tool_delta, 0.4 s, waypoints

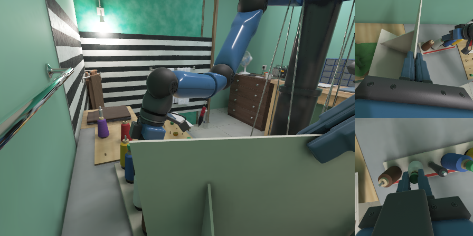R -96 288 403, -27 96 -11, -41 -1 91, 21. L 152 90 168, -72 69 10, -4 -18 98, 7. Base. Camera 443, 1 36 93, 100 -2 0

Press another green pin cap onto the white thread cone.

R500500497500500500512 L500501499500500500493 B500500500
